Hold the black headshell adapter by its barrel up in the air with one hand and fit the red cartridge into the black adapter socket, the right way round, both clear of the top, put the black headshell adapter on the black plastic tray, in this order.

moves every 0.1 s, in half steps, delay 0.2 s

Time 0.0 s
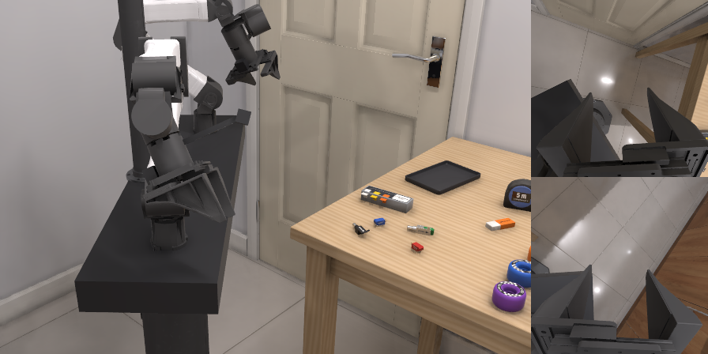C524 R481615459536584460486462408075 L501614666546586521584465460075

hold
R501498499500496503500
R507494496500492506500
R514490492499484510500
R523484489497474514460
R528482486497470517460
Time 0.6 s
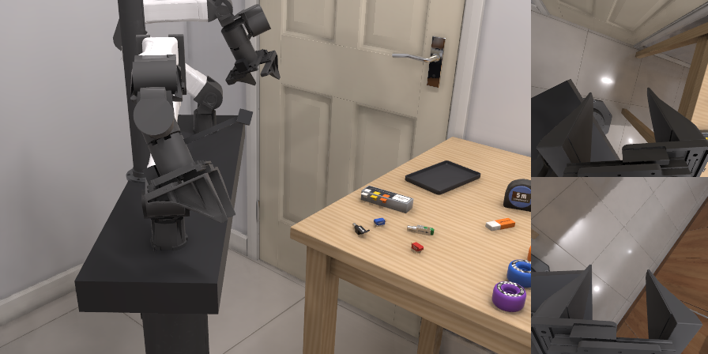C524 R483614458535586462492462408075 L501614666546586521584465460075

R535480482496466518460
R540484480496466518480
R544484482494466520500
R548490483494466520500
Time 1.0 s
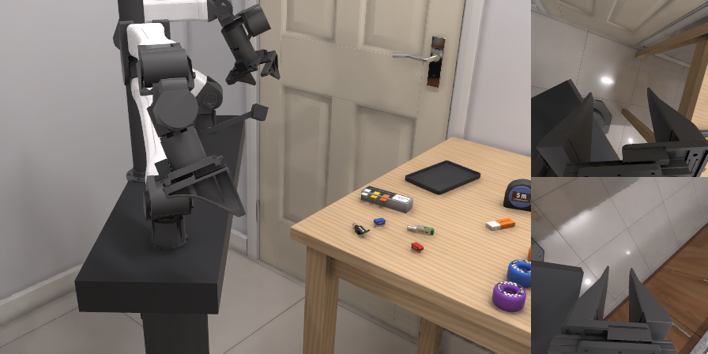C524 R489611455532589468517461410027 L501614666546586521584465460075

R551492483493466518500
R554496486491466517500
R559498489491464517500
R564500493491464517500
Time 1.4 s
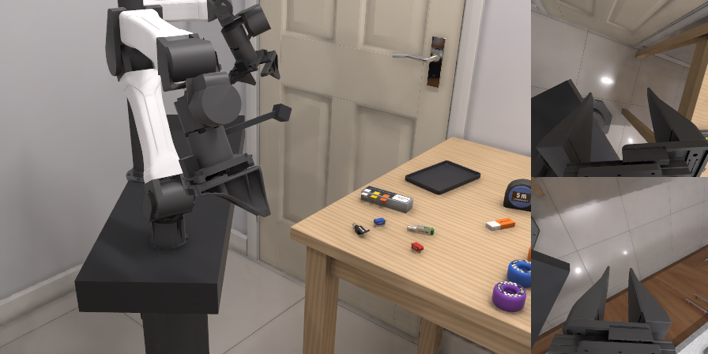C524 R499610453528592471542461418027 L501614666546586521584465460075

R565504495491466517500
R571506500490466518500
R576508503489464517500
R579512509490464516500
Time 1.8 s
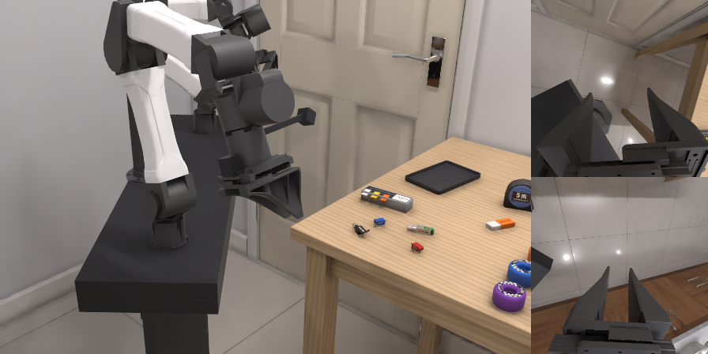C524 R511610452523593472564464432027 L501614666546586521584465460075

R576518512490464516500
R576518517489464517500
R579516523487466516500
R581516530486466514500
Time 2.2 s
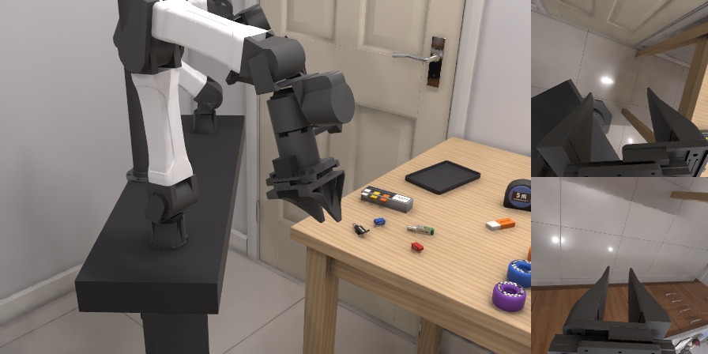C524 R526613454520594471582468453027 L501614666546586521584465460075

R578522538487464513500
R576528546487464513500
R576534551486464514500
R575536558486466514500
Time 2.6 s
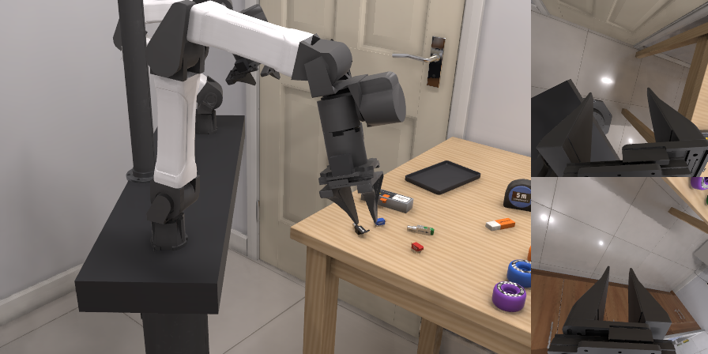C524 R543618462519592467594473479027 L501614666546586521584465460075

R573540565484466513500
R572542570484464513500
R572544572484464513500
R565546574484466510500
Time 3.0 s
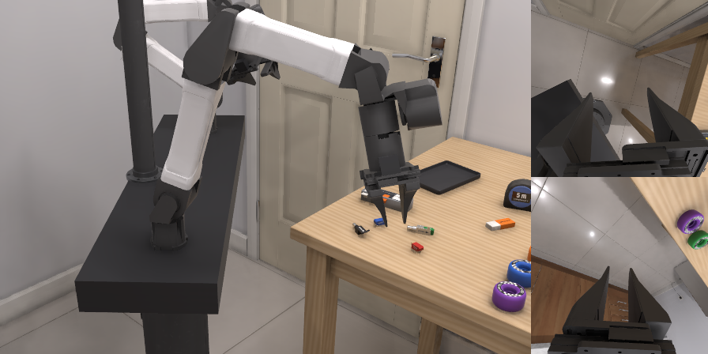C524 R555625473519591462598480501027 L501614666546586521584465460075

R555550581484466510500
R546554586484466510500
R544552586483466508500
R541552589483466508500
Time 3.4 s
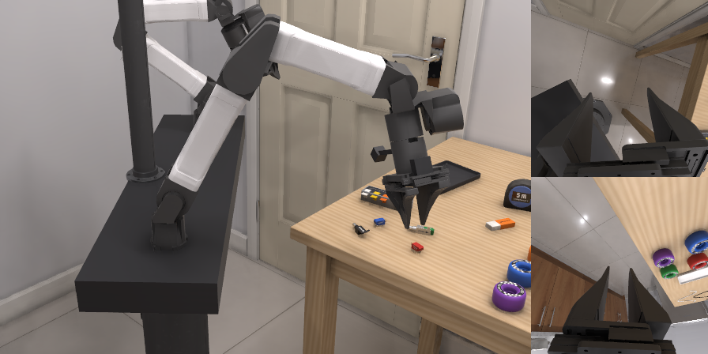C524 R567634488522588458596488525027 L501614666546586521584465460075

R536550591483468508500
R529548584484472507500
R521548572486476506500
R508542548490484504500
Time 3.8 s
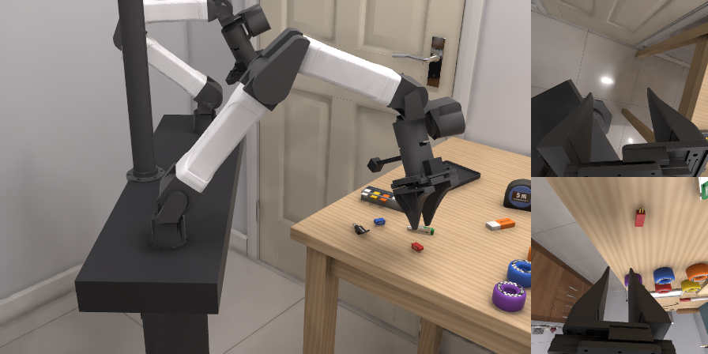C524 R574644506527584454589496546027 L501614666546586521584465460075

R500534525494490503500
R497522511
R497514503499498501500
hold
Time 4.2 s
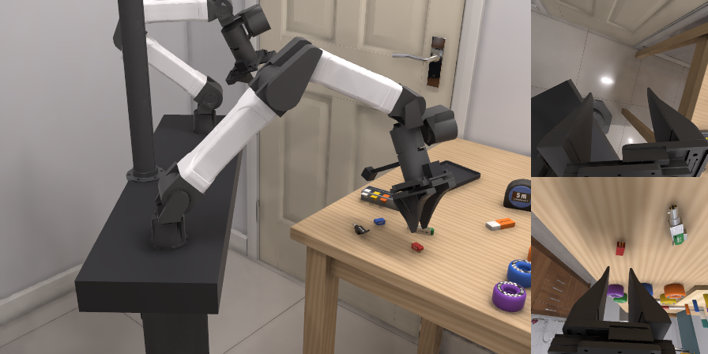C524 R575650512530583453585500553027 L501614666546586521584465460075

hold
hold
R500512494499502501500
R501518490499504499500
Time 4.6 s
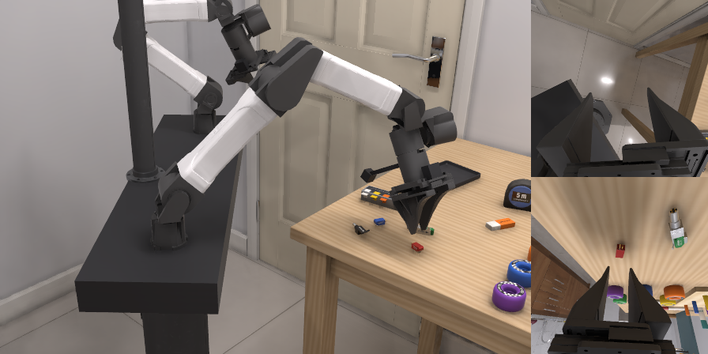C524 R575650512530583453585500553027 L501614666546586521584465460075

R501526487499506496500
R501534487499506496500
R499536490499506499500
R500532494
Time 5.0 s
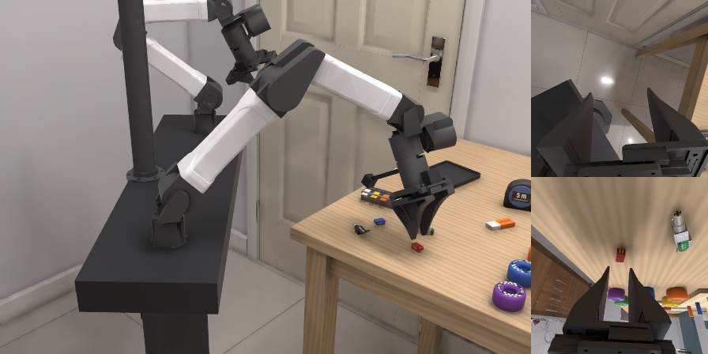C524 R575654511530582451586498550027 L501614666546586521584465460075

R500528497
R500526497
R499520496
R499514499
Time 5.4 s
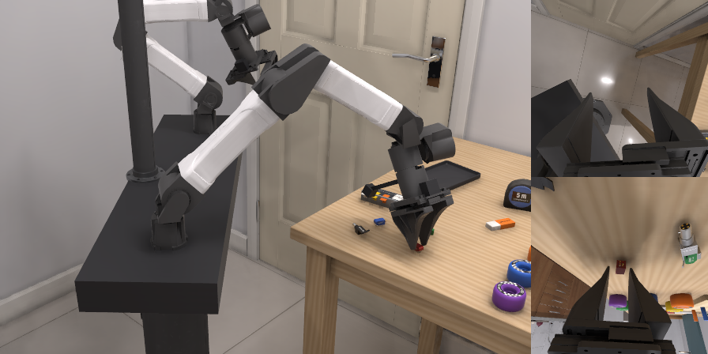C524 R575659510530582451587498549027 L501614666546586521584465460075

hold
hold
R499506496499500501473
hold
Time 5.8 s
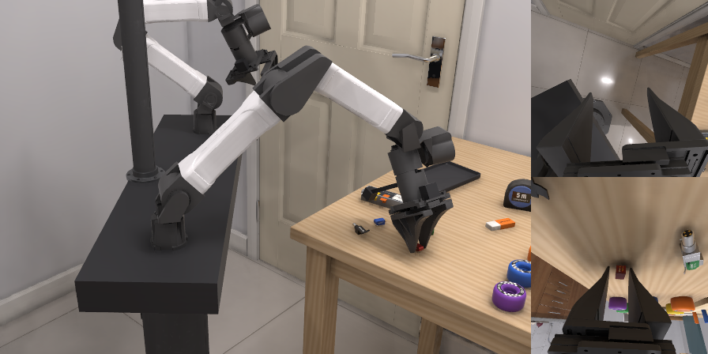C524 R575660511530582451587498549027 L501614666546586521584465460075

hold
hold
R500506497 L501500499
R501494499499502499500 L504504487497498503500
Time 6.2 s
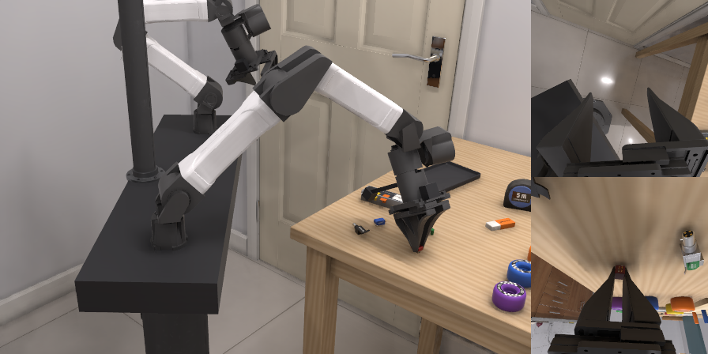C524 R575660511530582451587498550011 L501614666546586521584465460075

R501482501500502497500 L509508472493496507500
R496476501500506497500 L517512446487492510500
R489474506500512497500 L526514427482490513460
R479478504500522497500 L529520412477488514460
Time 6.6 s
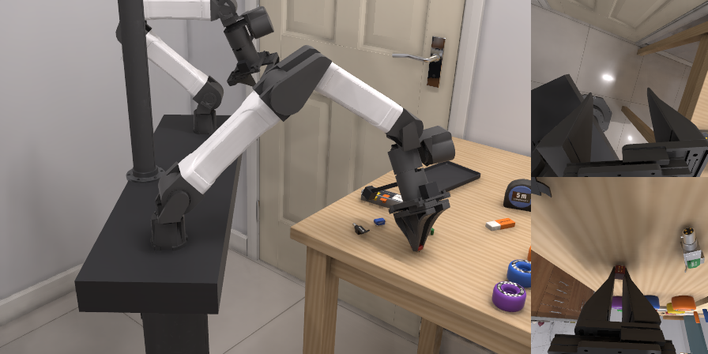C524 R574658511529582450588498548011 L502616661542589518587466464075

R470486504501530499500 L529524407474488517460
R466492503501536499500 L527530403476488518475
R466496503500538497500 L527532403476488518500
R466498503499538499500 L526530401473486515500
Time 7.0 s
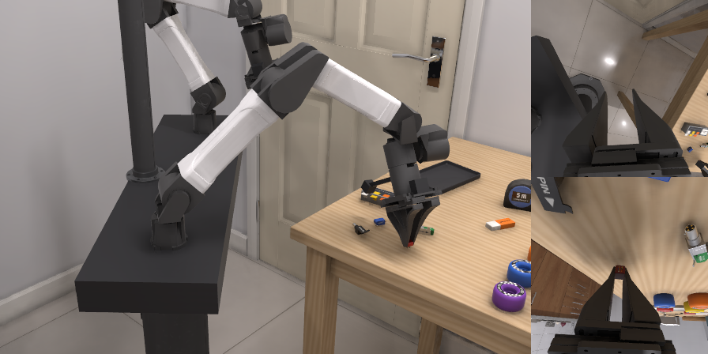C524 R568657511519582446595499531011 L509621643532595506593470477035

R466502503500536500500 L523528401473486515500
R469506503501532501500 L526528401472486514500
R473514501501524501500 L527528403472486514500
R483520503500514500500 L530528403472486514500
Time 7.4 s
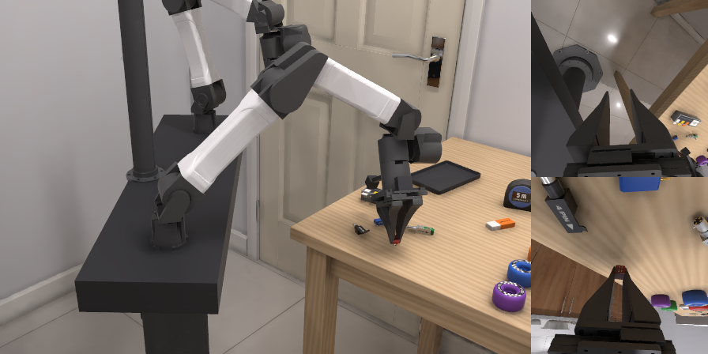C524 R562657512506582444600498507011 L514627623523597490597476490029

R492522503 L530528400472486511500
R494520500500502500500 L530528400470486510500
R496518499 L530528397470486510500
R496516501 L530530391470486510500
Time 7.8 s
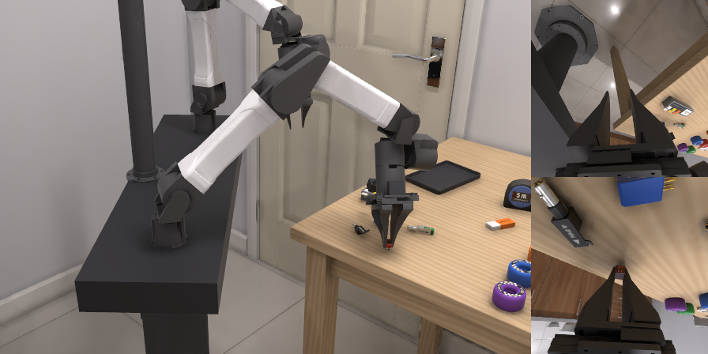C524 R560659512503582443600497501011 L520632604518595473598483504029

R497512500 L527530391470486507500
R497512500 L527530397470486507500
L529530404469486506500
L530530403469486506500
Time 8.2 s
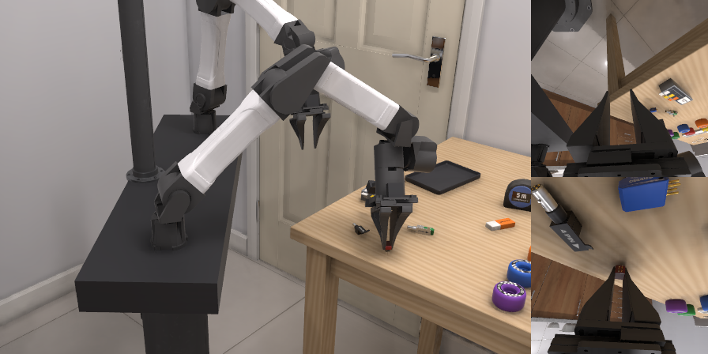C524 R560660511503582443600497501011 L526638583517588455598489516029

L529528401469488503500
L531524395469488503500
L531522398470488501500
L527524414473488501500
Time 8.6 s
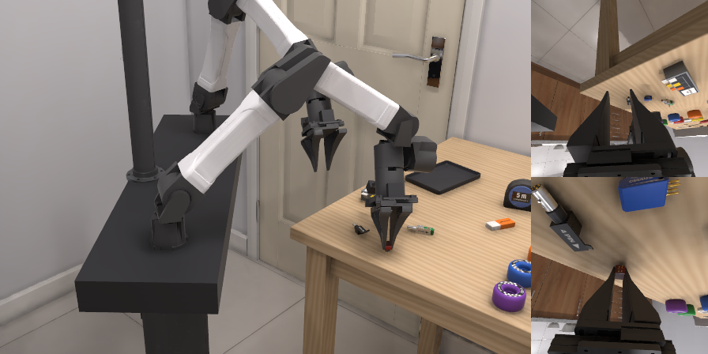C524 R560660512503582443600497501011 L533643564520577440596495526029

L519530434479490501500
L509530460
L500528480
L499516493499500501500
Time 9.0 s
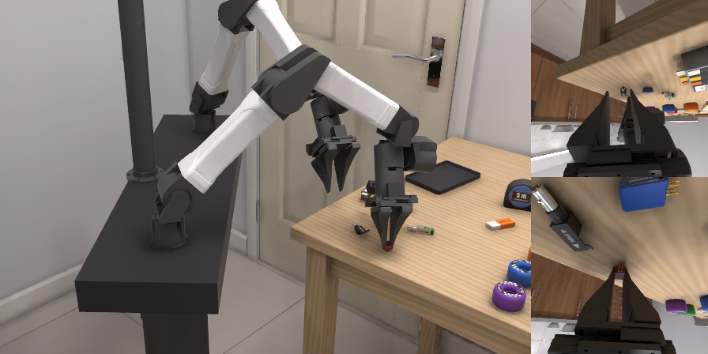C524 R560660512503582443600497501011 L537648551525568431594500533029

hold
hold
hold
R500504503
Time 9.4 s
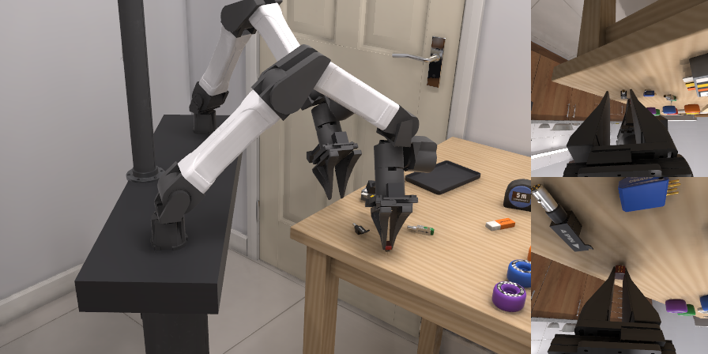C524 R560660512503582443600497501011 L537650550525567430594500533029

R501496504501500499516
hold
R503498500
R501496501
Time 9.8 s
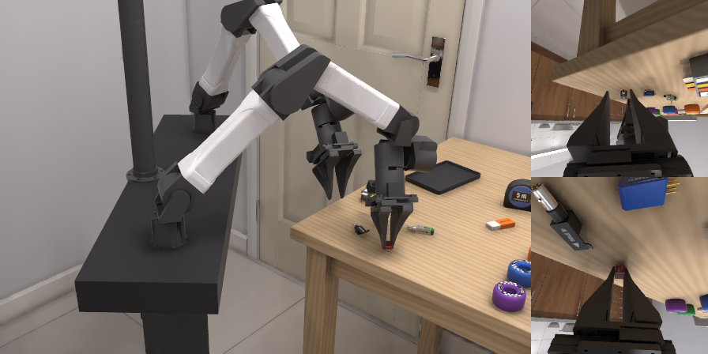C524 R560660512503582444600497501027 L537650550525567430594500533029

hold
R501490501
R501482501
R503470500
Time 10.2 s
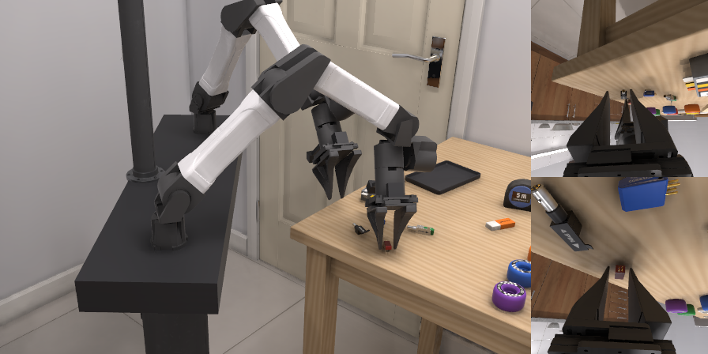C524 R560659512503582443600497501027 L537650550525567430594500533029

R504462501500496500500
R503464503499488499500
R503474497499480499500
R503484497499470499500
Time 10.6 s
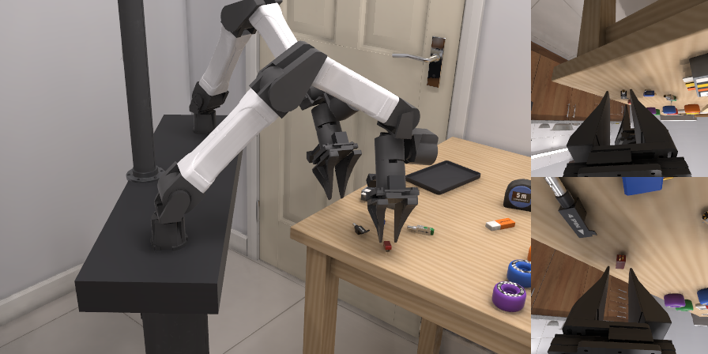C524 R560654512504582443600498504027 L537650550525567430594500533029

R504490499497464500500
R503494497496462499500
R503496497496462499500
R503496494496462499500
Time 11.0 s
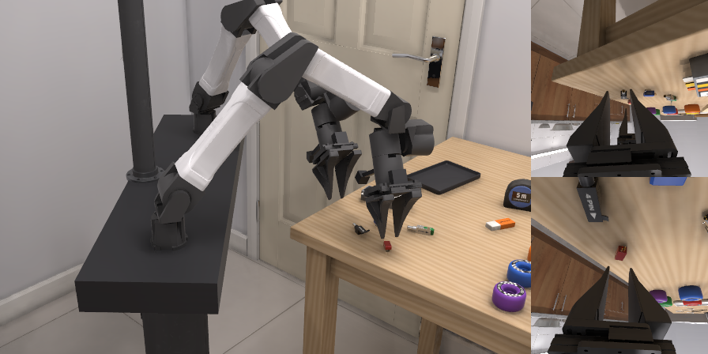C524 R561652511517581444597497526027 L537650550525567430594500533029

R504496496497462500500
R504494499499460499500
R503494497499460499500
R501496496497460497500 L504504490
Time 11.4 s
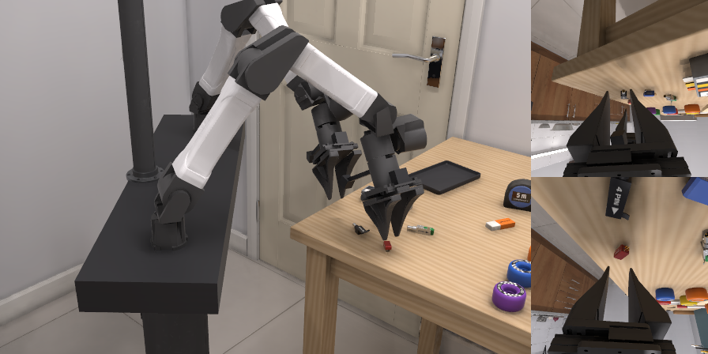C524 R561652511531580449587498550027 L537650550525567430594500533029

R503496497497460497500 L511500477
R503496497497460497500 L524496456
R504494499497460497500 L534492441500500500500
R503496500497460497500 L536496436
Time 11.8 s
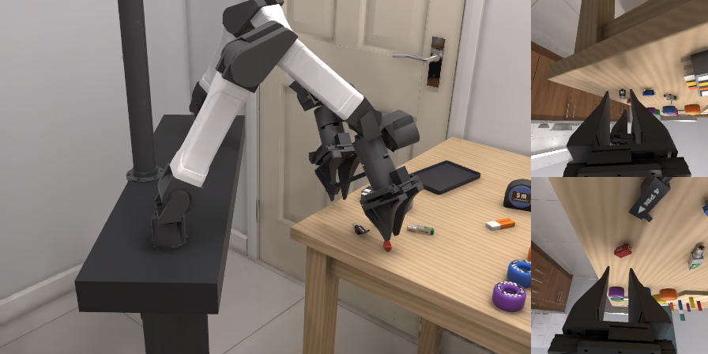C524 R562652510545579458570498571027 L540649547524568430594500533029

R503496500500460497500 L528504449
R503496500500460497500 L518512468
R503494500499462496500 L511514483
R503494500499462496500 L504512493
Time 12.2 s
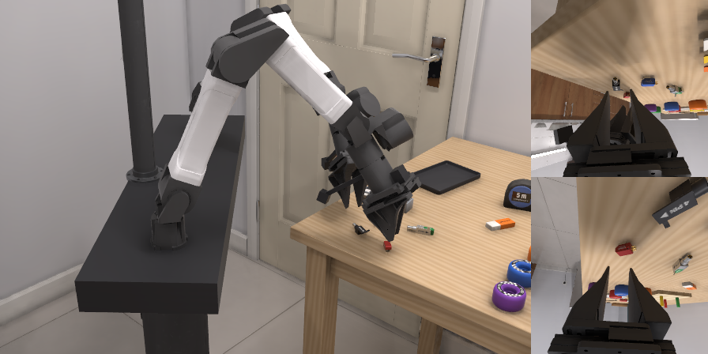C524 R562652510556578471548498588027 L546649536525567430594500533029

R500494500497460497500
R501496499500460497500 L501504499500498500500
R500496500500460497500
R500496500499460496500 L497504497500500500500
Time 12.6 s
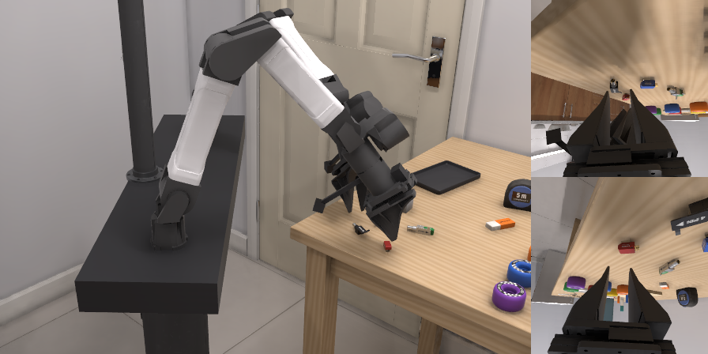C524 R562651510563577486523499597027 L547650536525567430594500534029

R500496500499460496500
R500496500499460496500
R501496499500462497500
R500496500500462497500
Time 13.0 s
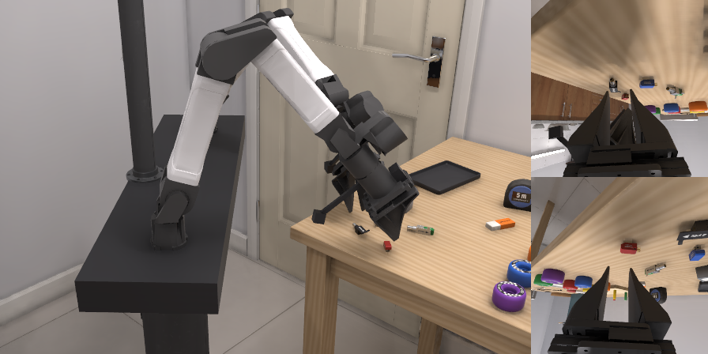C524 R562651510566575503496499600027 L547650535525567430594500534029

R500494500501460496500
R500496500501460496500
R500498500500460497500
R500498500500460497500
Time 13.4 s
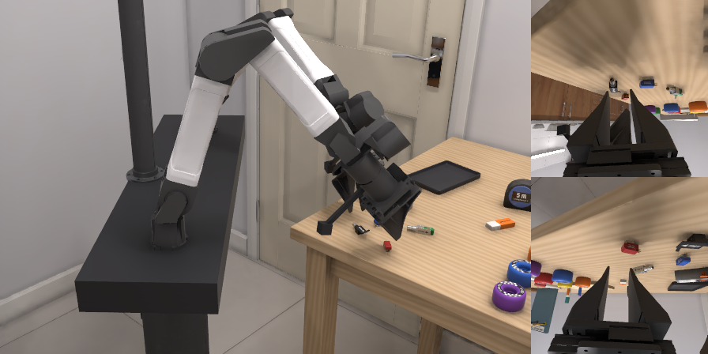C524 R562651510564574521470499595027 L547650536525567430594500534029

R503498500503462497500
R500498500503462497500
R499500501501460499500
R497500500501460499500
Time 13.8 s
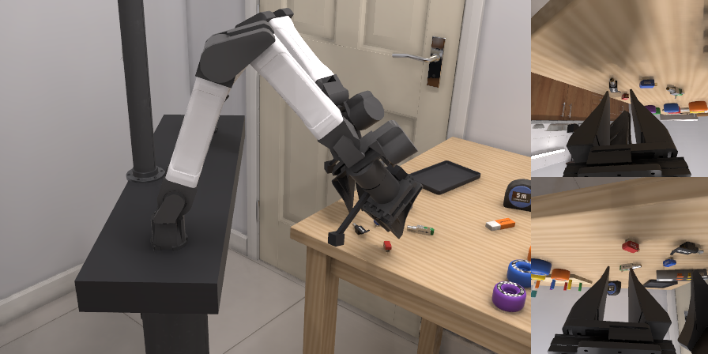C524 R562650510557573538446499584027 L547650536525567430594500534029

R500500500501460499500
R497498500503460497500
R497498500503462497500
R496498499503462497500
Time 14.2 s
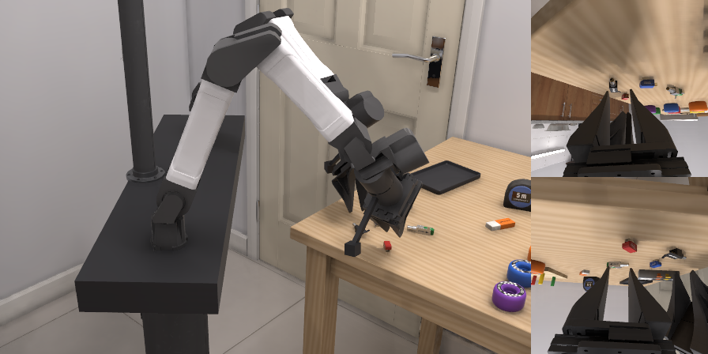C524 R562650510546571553425499566027 L547650536525567430594500534029

R497500500501460499500
R497500500503460500500
R497500500504460499500
R497500497504460499500
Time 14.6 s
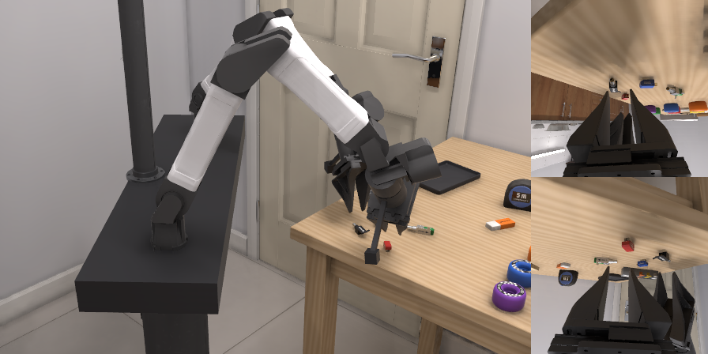C524 R561650510531570564410499544027 L547650535525567430594500534029

R497498497504460499500
R499498499503460500500
R497500497503462500500
R496506496503468500500
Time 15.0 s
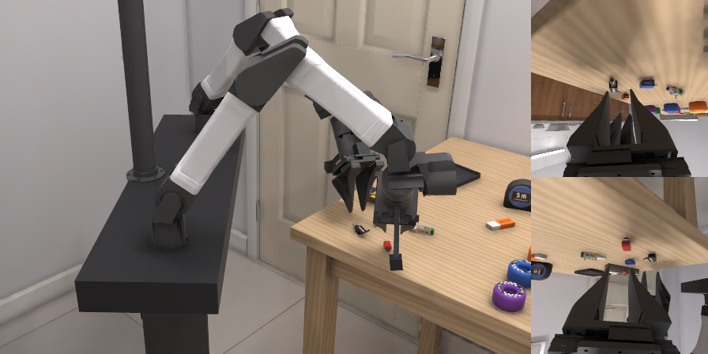C524 R560649510513569572402500518027 L547650536525567430594500534029

R496512496503474500500
R499516499501482499500
R503516500
hold
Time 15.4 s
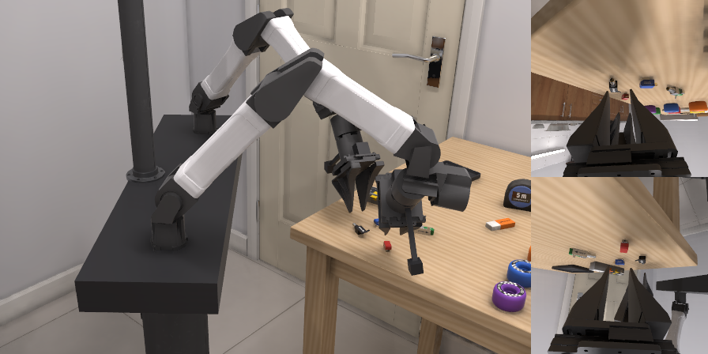C524 R560651510499568574400500499027 L547650536525567430594500534029

hold
hold
R497508503499500501500 L496508496499502499500
R494514506 L493510490499504496500
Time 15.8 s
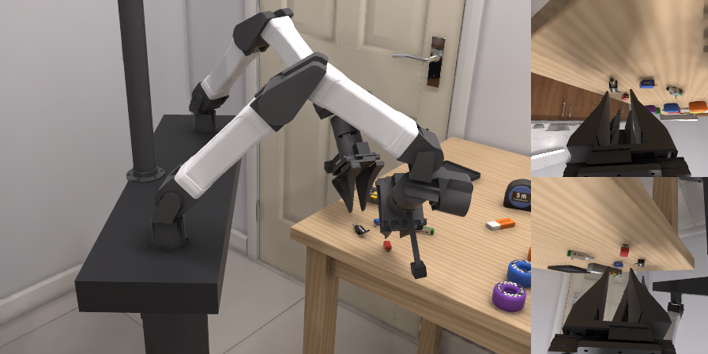C524 R560652510499568574400500499027 L547650536525567430594500534029

R489526506499500504500 L490514482496504493500
R489532506499498504500 L492516475494506491500
R493532507 L494522480494504494500
R496530504499500501500 L497526489497502497500
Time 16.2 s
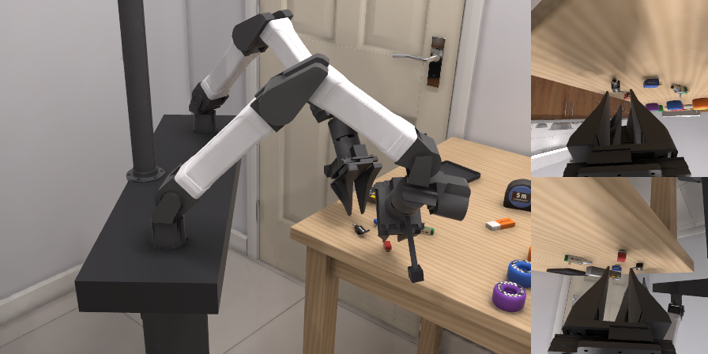C524 R558656511498568573400498498027 L546651532526564427595497531029

R496528501 L496528496499502499500
R497526500 L494526497
R499522501 L494522497
R499516501 L494516497
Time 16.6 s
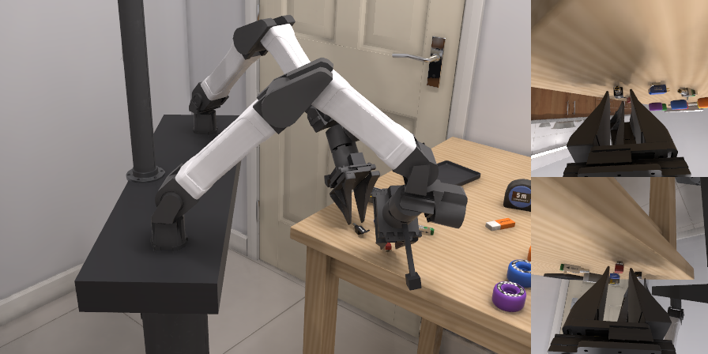C524 R558660511498568573400499498027 L546655531527562426595495530029

R497510500
hold
hold
R496508501499498501473 L496512501501500501472
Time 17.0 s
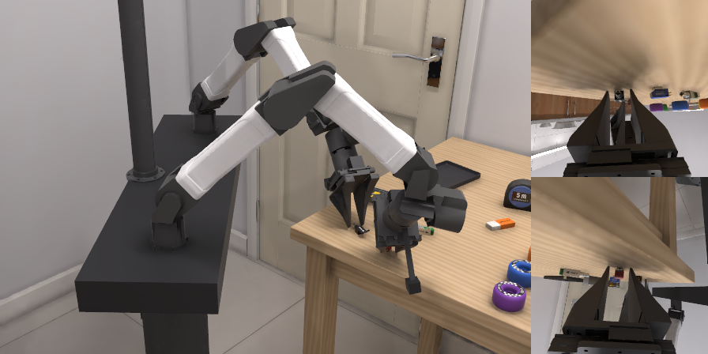C524 R558661511498568573400499499027 L546656530527561426595495530029

hold
hold
R500508500
hold
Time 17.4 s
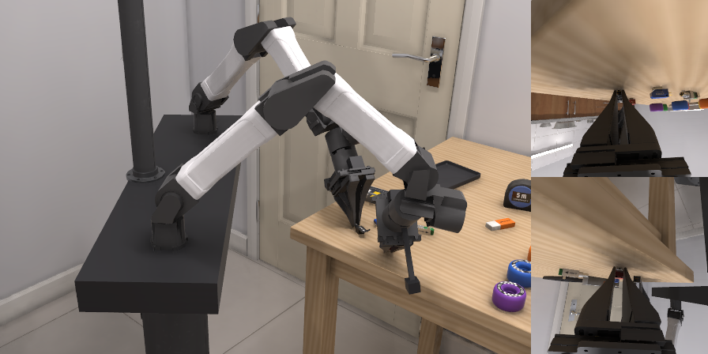C524 R558661511497568573400498498011 L546655530527561426595495530007

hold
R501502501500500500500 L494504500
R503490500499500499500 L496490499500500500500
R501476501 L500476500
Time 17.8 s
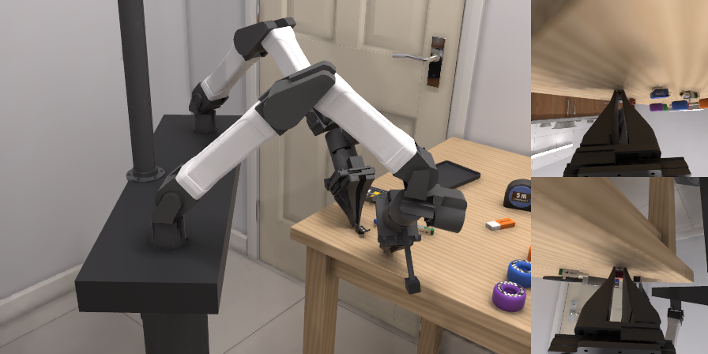C524 R558661511497568573400498498011 L546655530527561425595495530007

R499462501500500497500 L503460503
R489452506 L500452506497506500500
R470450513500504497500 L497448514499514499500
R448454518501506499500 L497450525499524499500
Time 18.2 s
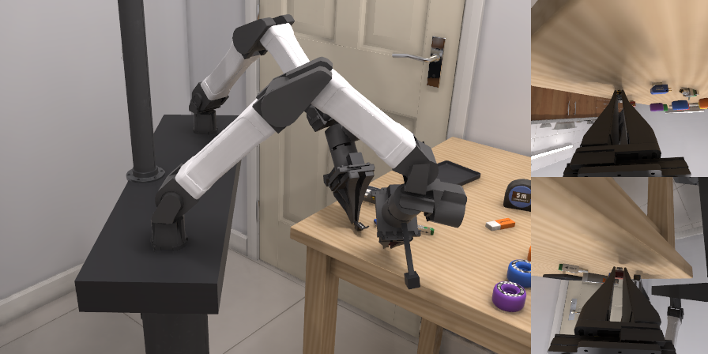C524 R557656511498569573400499498012 L545651532525562426596496529007

R432458525503508500500 L497452534500532497500
R436466532501508501500 L498456535499536496500
R452474537500506500500 L494456534499536496500
R470482535500504500500 L489464523500532497500
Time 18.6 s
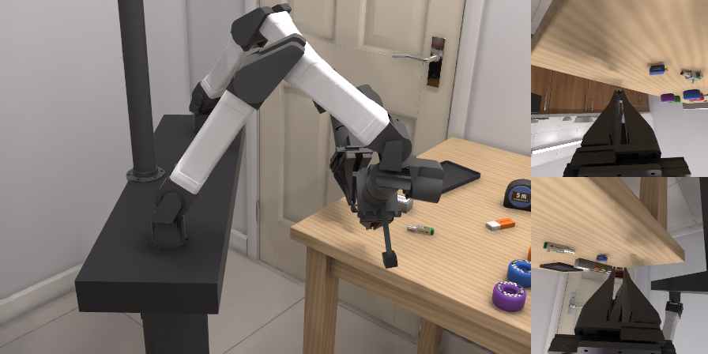C524 R546648516502568573400499503011 L544644538511562422599495510007

R486490528 L486476503501524499500
R496494518 L492488489500514500500
L499494484500504500500
L501502487
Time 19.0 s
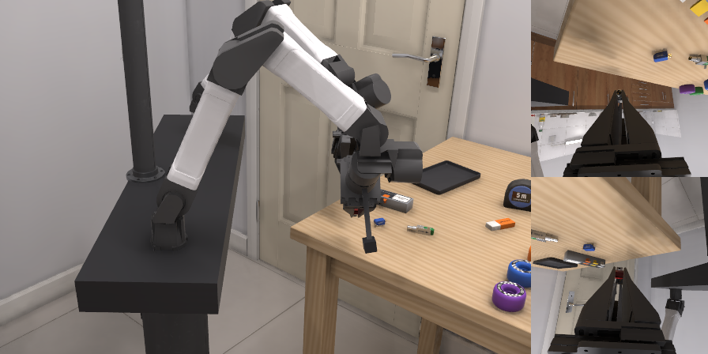C524 R542646521503568573400499505011 L542639539498562422600494493007

hold
L499506496
L497504497
hold
